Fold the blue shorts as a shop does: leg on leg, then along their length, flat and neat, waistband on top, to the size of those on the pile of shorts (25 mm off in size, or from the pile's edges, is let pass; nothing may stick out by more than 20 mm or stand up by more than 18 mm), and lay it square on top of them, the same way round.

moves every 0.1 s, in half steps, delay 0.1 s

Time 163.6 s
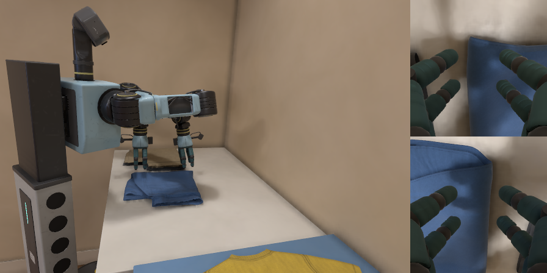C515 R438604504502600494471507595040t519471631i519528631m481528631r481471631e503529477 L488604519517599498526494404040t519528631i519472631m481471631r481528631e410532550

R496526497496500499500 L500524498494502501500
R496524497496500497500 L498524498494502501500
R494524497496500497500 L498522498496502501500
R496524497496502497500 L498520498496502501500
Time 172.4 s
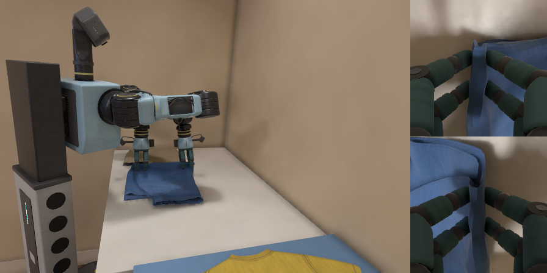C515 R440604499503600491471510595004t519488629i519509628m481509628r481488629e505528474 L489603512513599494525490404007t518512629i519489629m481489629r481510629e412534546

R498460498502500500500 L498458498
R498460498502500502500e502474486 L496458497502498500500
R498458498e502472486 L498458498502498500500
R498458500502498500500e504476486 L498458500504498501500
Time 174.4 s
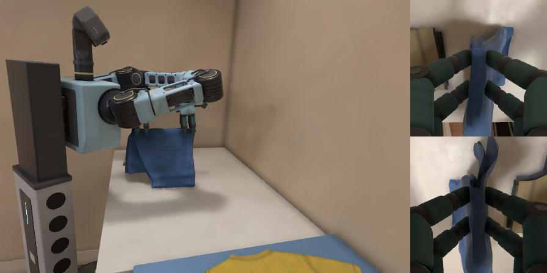C515 R440566501499600501469498595004t519488629i519509628m481509628r481488629e506510463 L488565515510599505527502404007t518512629i519489629m481489629r481510629e412514542

R494460513506500501500 L492458513506500503500
R491458517508498501500 L491458519508500503500
R489460521508498501500 L489460521508500503500
R489464523508500503500 L488464525508500501500
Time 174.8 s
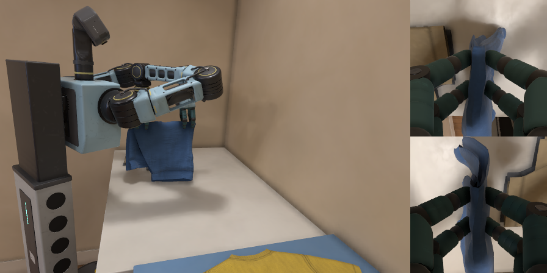C515 R440558503498600506469494595004t519488629i519509628m481509628r481488629e506508462 L487557517508599509527506404007t518512629i519489629m481489629r481510629e411510540

R488468525508500503500 L488470527508500501500
R490476527 L488478529508500501500
R490484527506500501500 L488484529
R488492527506500501500 L488492527506500503500
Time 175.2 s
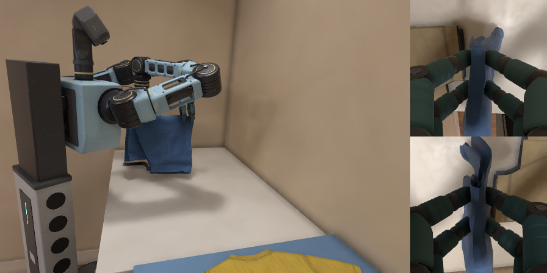C515 R438553508496599510469490595004t519488629i519509628m481509628r481488629e505506463 L485552522507599513527511404007t518512629i519489629m481489629r481510629e410508541

R488496527508500501500 L488496527506500503500
R488498527 L488498527
R488498527506500503500 L488498527504500501500
R488500527 L488498529504500501500
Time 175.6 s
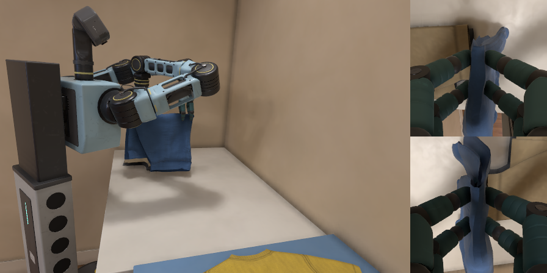C515 R437552513496599513469486594004t519488629i519509628m481509628r481488629e503505466 L484551527506598516527514405007t518512629i519489629m481489629r481510629e409507543

R488500527506500501500 L488498527504500501500
R488498525 L488498527504500501500
R489498523504500501500 L489498523504500501500
R492498515 L492498515
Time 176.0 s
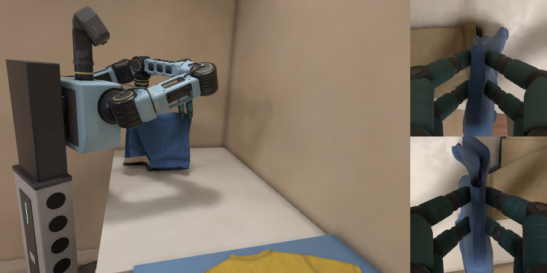C515 R435552518495599515469484594004t519488629i519509628m481509628r481488629e502506469 L482551532506598519527516405007t518512629i519489629m481489629r481510629e407507546

L495498507
R496498501502500500500
hold
hold
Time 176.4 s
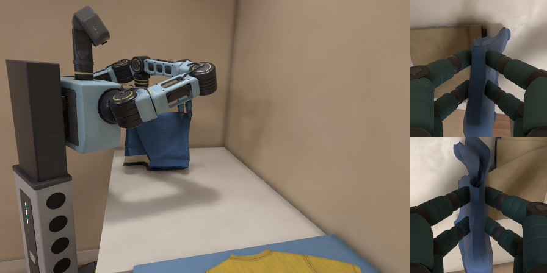C515 R435552520495599516469483594004t519488629i519509628m481509628r481488629e501506470 L482551534506598520527517405007t518512629i519489629m481489629r481510629e406506547

hold
hold
R498500500
Re499496496
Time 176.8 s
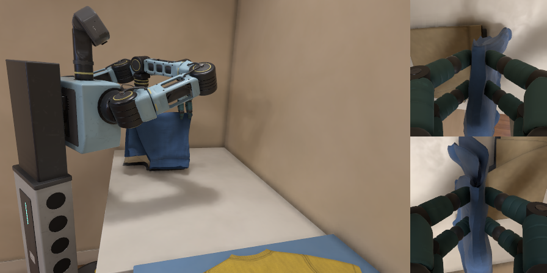C515 R434552520495598516469483594004t519488629i519509628m481509628r481488629e501506470 L482551534506598520527518405007t518512629i519489629m481489629r481510629e406506547

hold
hold
hold
hold
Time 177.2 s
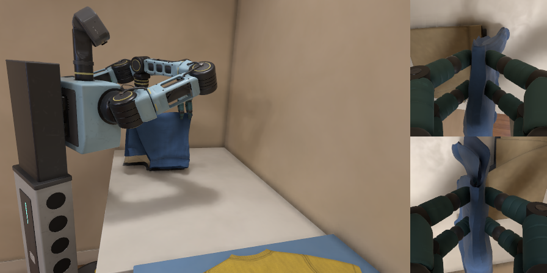C515 R435552520494598517469483594004t519488629i519509628m481509628r481488629e501505470 L482551534506598520527518405007t518512629i519489629m481489629r481510629e406507546

hold
hold
hold
hold
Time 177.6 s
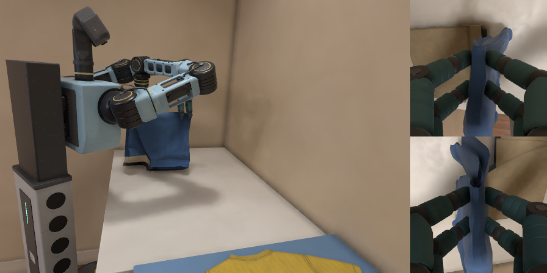C515 R435552520495598516469483594004t519488629i519509628m481509628r481488629e501505470 L482551534506598520527518405007t518512629i519489629m481489629r481510629e406507546

hold
hold
hold
hold
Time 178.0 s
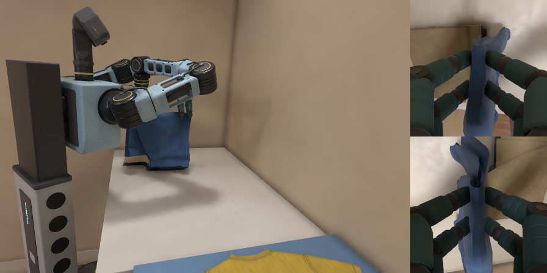C515 R435552520495598516469483594004t519488629i519509628m481509628r481488629e501505470 L482551534506598520527518405007t518512629i519489629m481489629r481510629e406507546

hold
hold
hold
hold
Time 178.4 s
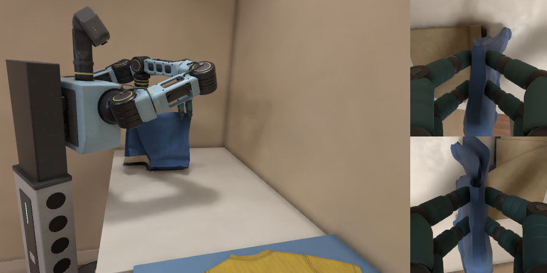C515 R435552520495598516469483594004t519488629i519509628m481509628r481488629e501505470 L482551534506598520527518405007t518512629i519489629m481489629r481510629e406507546

hold
hold
hold
hold
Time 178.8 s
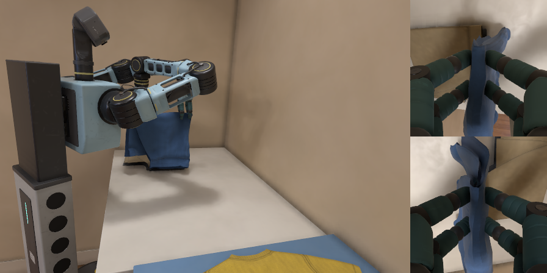C515 R435552520495598516469483594004t519488629i519509628m481509628r481488629e501505470 L482551534506598520527518405007t518512629i519489629m481489629r481510629e406507546

hold
hold
hold
hold
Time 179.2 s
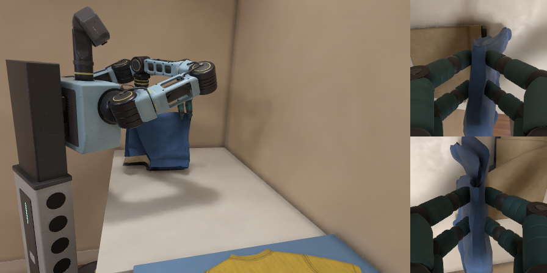C515 R435552520495598516469483594004t519488629i519509628m481509628r481488629e501505470 L482551534506598520527518405007t518512629i519489629m481489629r481510629e406507546

R493500507 L493498509
R490502517502500500500 L491500519502500500500
R486504524504500501500 L488502525
R486504526 L488504527502498502500
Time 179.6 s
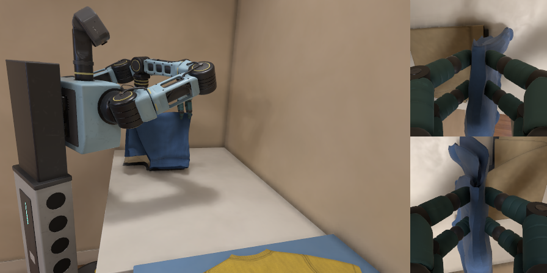C515 R434552521494598517470482594004t519488629i519509628m481509628r481488629e500505471 L481551536505598520527518405007t518512629i519489629m481489629r481510629e406507547

R486506526504500501500 L488506527502498502500
R488508527 L488508527
R488512527504500501500 L488510527504500501500
R488516527 L488512527
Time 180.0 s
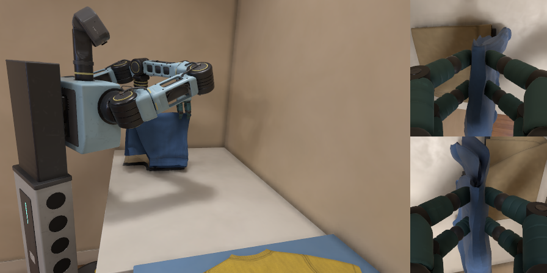C515 R432554526494598518470481593004t519488629i519509628m481509628r481488629e499505474 L480553541504598521527519406007t518512629i519489629m481489629r481510629e404507550

R488518527504500501500 L488516529
R488520527 L488520529502500500500
R490524529504500501500 L488524529504500501500
R490526529504500501500 L488526527
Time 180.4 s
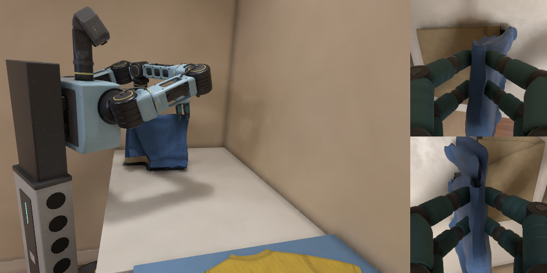C515 R430557531494598520470479593004t519488629i519509628m481509628r481488629e497507478 L478556546504597523527521406007t518512629i519489629m481489629r481510629e402508553

R488530529 L488528529504500501500
R488532529504500503500 L488532529
R488534529 L488536529504500503500
R488536529506500501500 L488538529
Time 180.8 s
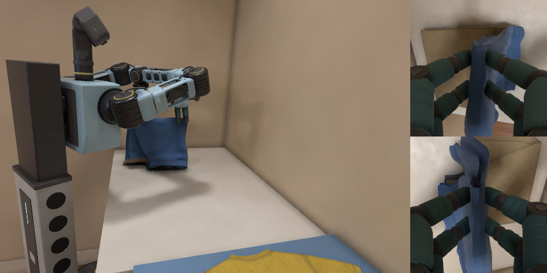C515 R429563537493597521470478593004t519488629i519509628m481509628r481489629e495509482 L476562552504597525527523407007t518512629i519489629m481489629r481510629e400510557

R488538529e489512519 L488538529
R488540529506500501500e489514519 L488540531504500501500
R488540529e489516519 L488540529
R488540529504500503500 L488540531504500501500
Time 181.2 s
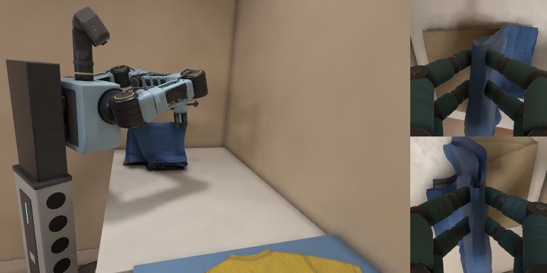C515 R427570543493597524470475592004t519488629i519509628m481509628r481489629e493512485 L475569557503596526527524407007t518512629i519489629m481489629r481510629e399513560

R489540531504500501500 L488540531504500501500
R489540531504500501500 L489540531
R488540531504500501500 L487540533504500501500
R487536533506500503500 L487538533
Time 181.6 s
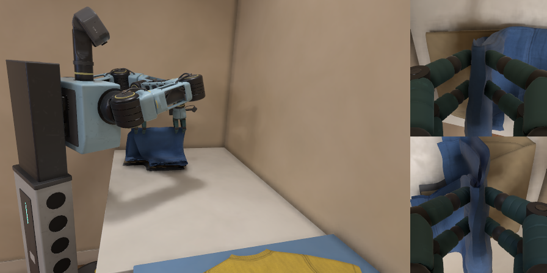C515 R425577548493597525470474592004t519488629i519509628m481509628r481489629e491515489 L473576563502596528527526407007t518512629i519489629m481489629r481510629e397516562

R487536533 L487536533504500501500
R487534533 L487534533
R488534531 L488534531
R489534531504500501500 L488534531502500502500
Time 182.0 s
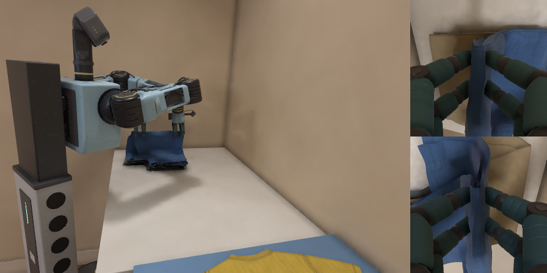C515 R423584554492596526471472591004t519488629i519509628m481509628r481489629e488519493 L471583569502595530527528408007t518512629i519489629m481489629r481510629e395519565

R489534531 L489532531
R489532531504500501500 L489532531504500501500
R490532529 L488532531
R488532529504500501500e477514517 L488532529
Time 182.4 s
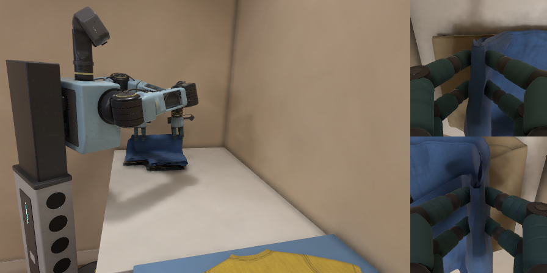C515 R422590560491596528471471591004t519488629i519509628m481509628r481489629e484523496 L469590575501595531527529408007t518512629i519489629m481489629r481510629e394522567

R490530529e477516517 L490530529502500500500
R490530529e478516515 L490530529
R490528527 L490528527502500500500
R490528525504500501500 L490528525
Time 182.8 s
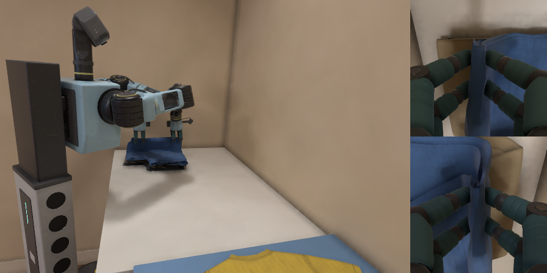C515 R420596566491595529471470591004t519488629i519509628m481509628r481489629e480526500 L467595581501595532527530409007t518512629i519489629m481489629r481510629e392525568

R490526525 L490526525502502500500
R493526523 L491526523
R493524523 L491524523504500501500
R493522521504500501500 L491522521
